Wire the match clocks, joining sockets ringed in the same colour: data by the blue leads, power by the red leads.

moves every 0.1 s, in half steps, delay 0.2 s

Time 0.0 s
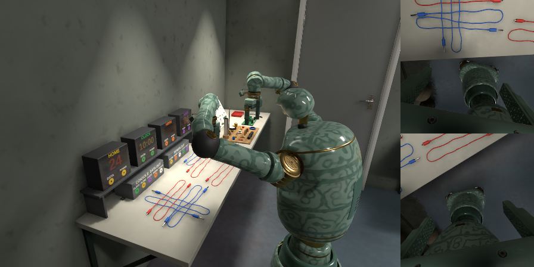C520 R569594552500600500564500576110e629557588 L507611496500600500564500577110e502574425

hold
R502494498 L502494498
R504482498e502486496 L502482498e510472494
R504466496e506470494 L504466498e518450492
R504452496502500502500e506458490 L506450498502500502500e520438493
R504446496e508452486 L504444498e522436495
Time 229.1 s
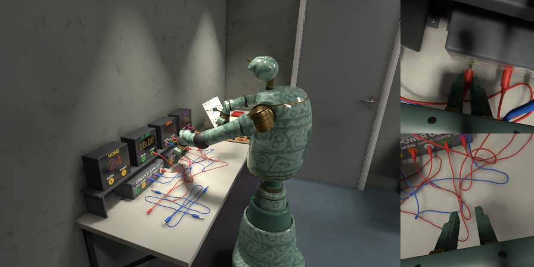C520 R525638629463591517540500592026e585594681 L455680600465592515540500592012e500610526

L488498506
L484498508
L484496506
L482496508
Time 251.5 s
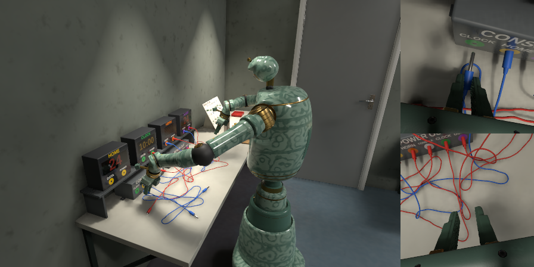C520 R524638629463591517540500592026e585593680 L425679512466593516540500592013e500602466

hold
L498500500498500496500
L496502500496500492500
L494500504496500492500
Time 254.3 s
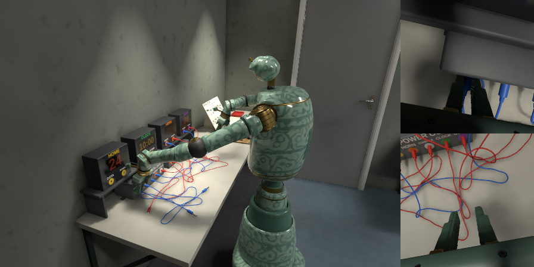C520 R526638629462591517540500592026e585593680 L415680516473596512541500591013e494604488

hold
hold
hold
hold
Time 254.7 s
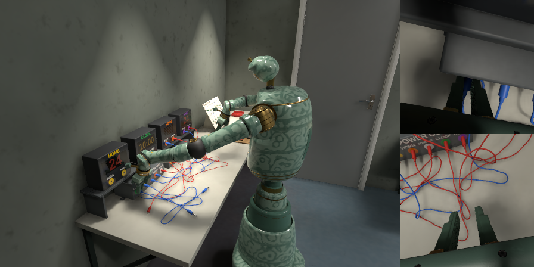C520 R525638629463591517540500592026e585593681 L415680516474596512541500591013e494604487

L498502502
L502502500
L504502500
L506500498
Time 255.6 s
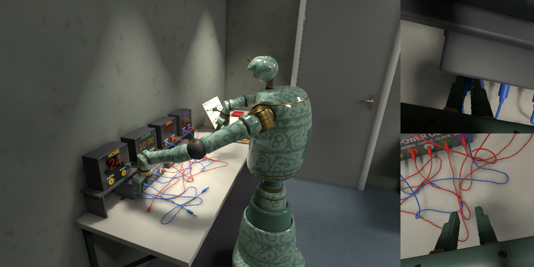C520 R524638629463591517540500592026e585593681 L415680516473595512540500591013e494604485

L498502502
L500494500
L508482496
L516470492502502502500
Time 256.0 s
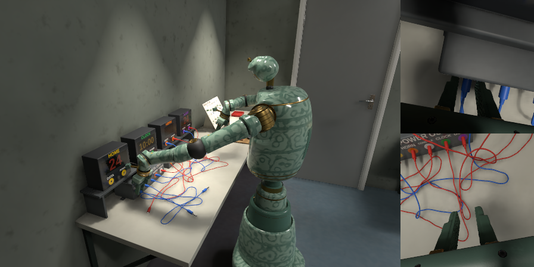C520 R524638629463591517540500592026e585593680 L414681516473595512540500591027e494605486

L530458491502508502500
L548452491500516500500
L566452494500530502500
L580456496502544502500
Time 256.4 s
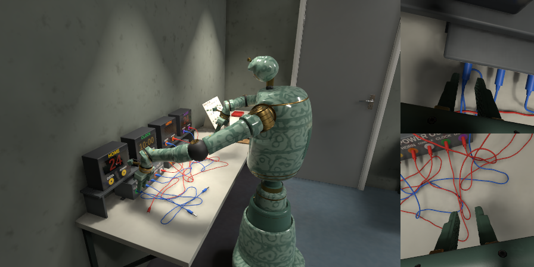C520 R524638629463591516540500592026e585593680 L419674515472595514544500590027e496602477

L592460498504554502500
L598464501504560502500
L600468501506562502500
L602474501506562500500
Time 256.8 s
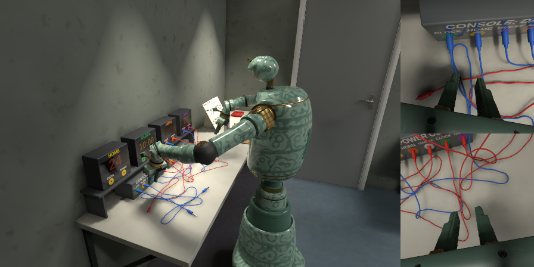C520 R525638629463591516540500592026e585593681 L434665514475594522567500574027e503597458

L602486501506562500500
L600498501506564500500
L600512501506564500500
L602520501506564500500
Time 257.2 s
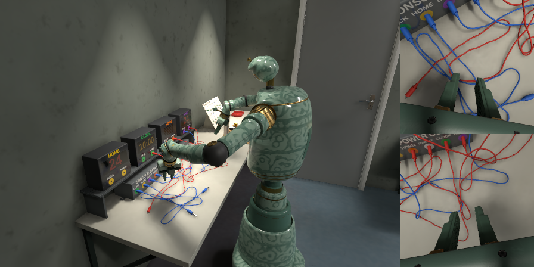C520 R525638629463591516540500592026e585593681 L457660515488593535595500533027e512592445

L602524501506562498500
L600524501506562498500
L592522498506558498500
L582518498504550498500
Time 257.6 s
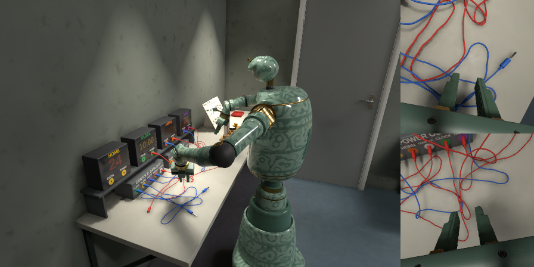C520 R525638629463591517540500592026e585593680 L478664515505591541599500487027e518590439

L562514498504538498500
L540510499502526498500
L520506501500514498500
hold
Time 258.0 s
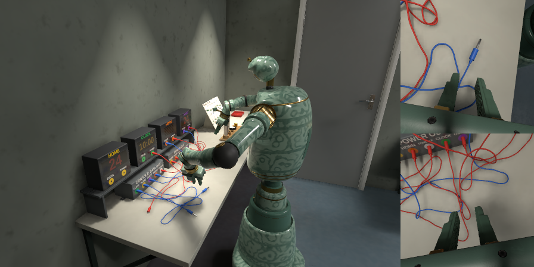C520 R525638629463591517540500592026e585593680 L494668515519590540589500455027e520590437

L502498500
hold
L502500500e496494502
L504508506500502500500
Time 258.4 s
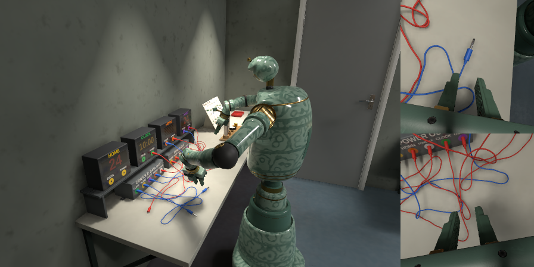C520 R525638629463591517540500592026e585593680 L495668515522590539588500452027e520591437

L508514516500504500500
L515528528500510500500
L521540539500514500500
L523546543500514500500
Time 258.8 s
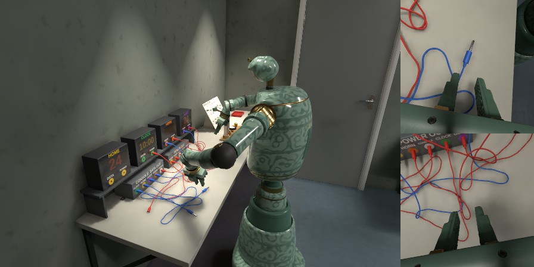C520 R525638629463591517540500592026e585593680 L497671517522590538586500450027e519591439

L521546541500512502500
L515542528500508502500
L510538514500506500500
L504528506
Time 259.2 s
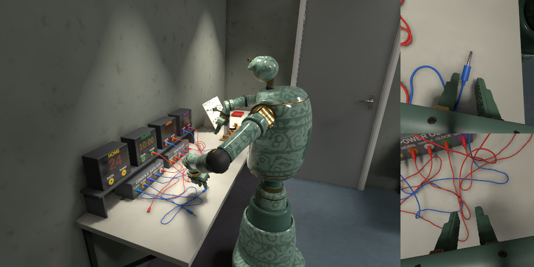C520 R525638629463591517540500592026e585593680 L501681526526590536581500441027e514600445

L502518502
hold
hold
hold
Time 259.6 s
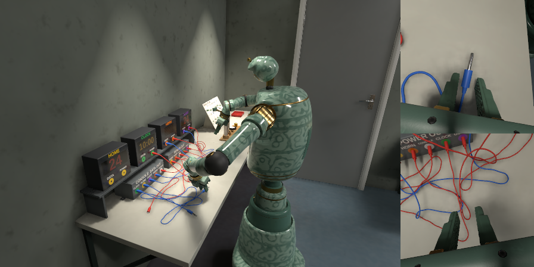C520 R525638629463591517540500592026e585593680 L502686527527590535580499440027e513604448

hold
L500506500
L500514502
hold
L502504500500500500474
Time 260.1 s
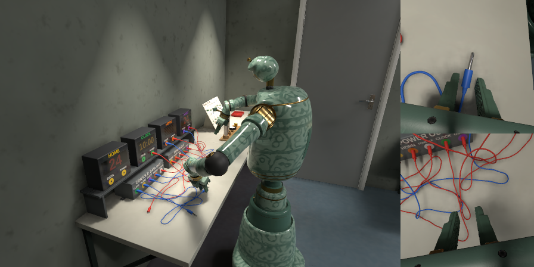C520 R525638629463591517540500592026e585593681 L502687527527590535580500440027e513604449

L500500498
hold
hold
L500498500
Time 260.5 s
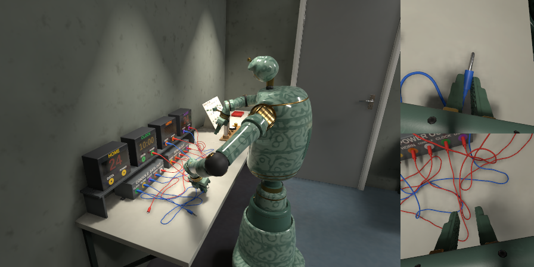C520 R525638629463591517540500592026e585593681 L502688527527590535580500440012e513605449

L502492500
L500482500
L496470502500496500500
L488458504500490500500
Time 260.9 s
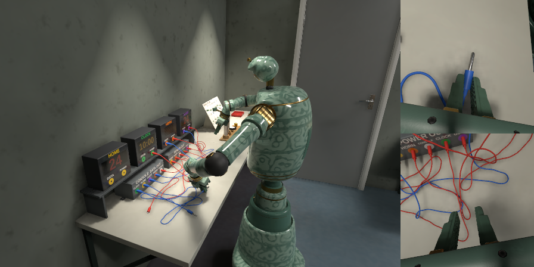C520 R525638629463591517540500592026e585593681 L502687527527590535580500440012e513605449

L472450507500478500500
L458448513500468500500
L439450518500456500500
L427452520500446500500
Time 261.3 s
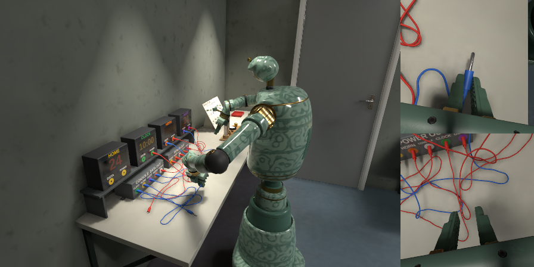C520 R525638629463591517540500592026e585593681 L499679528523590537585500447012e513601447

L421452520500442500500
L421454522502442500500
L423456522500442500500
L423456520500440502500
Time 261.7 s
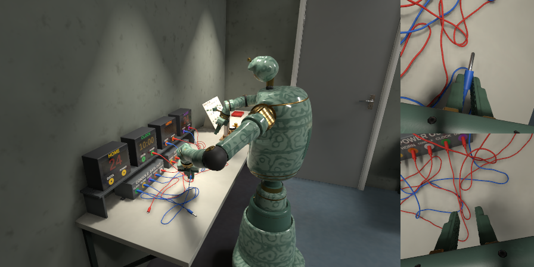C520 R525638629463591517540500592026e585593680 L482668532506590543599499487012e512597447

L425458518500440502500
L430462516500440500500e477488523
L432462514500440500500
L434462514500442502500
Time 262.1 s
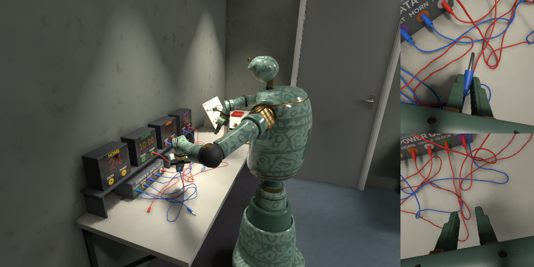C520 R525638629463591517540500592026e585593680 L465659536487590542595500531012e508596450

L434464514500442500500
L432464514500440500500
L432466514500442500500
L432468516498448500500
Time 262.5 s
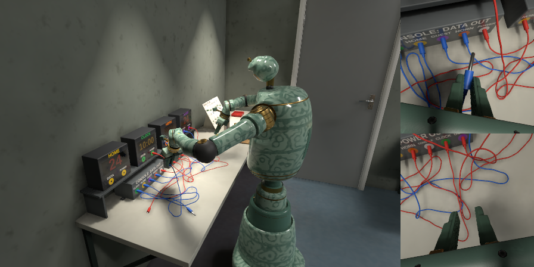C520 R525638629463591517540500592026e585593680 L451651539470590532573500568012e503594457

L433480518500458500500
L437492520500468502500
L449506519500482502500
L462516515500492502500
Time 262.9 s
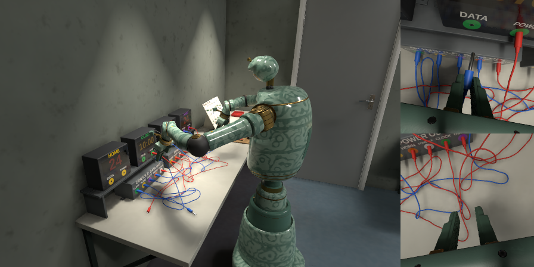C520 R525638629463591517540500592026e585593680 L438646543462590521548500588013e496593469

L478518509
L490514506
hold
L500502500
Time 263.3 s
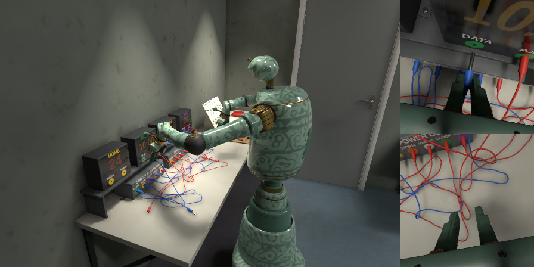C520 R524638629463591517540500592026e585593680 L429649546460590517540500592013e493595477

hold
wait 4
L502498498
hold
hold
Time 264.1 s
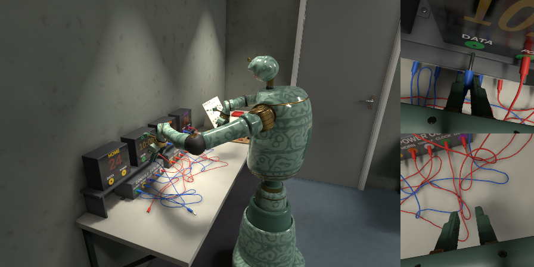C520 R525638629463591517540500592026e585593680 L428650546459590517540500592013e493596478

hold
L500500500
L496498500
L494498502502500502500
L492498504
L492498504
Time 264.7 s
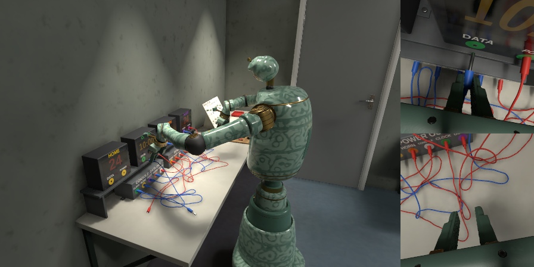C520 R525638629463591517540500592026e585593680 L428650546459590517540500592013e493596478

L492498504
L492498504
L490498504
L490498504
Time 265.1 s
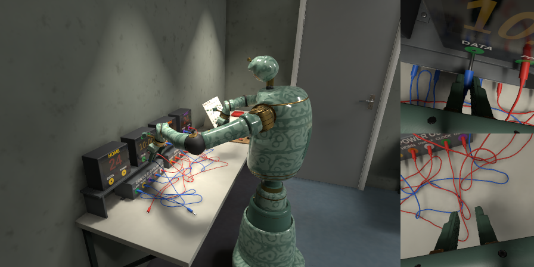C520 R525638629463591517540500592026e585593680 L426650547459589518540500592013e493596479

L490498506
L490498504
L490498504
L490498504
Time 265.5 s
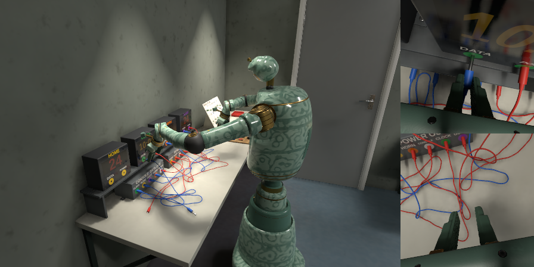C520 R525638629463591517540500592026e585593680 L424650548459589518540500592013e492596482

L490498504
L486498506500500502500
L484498506
L486498506
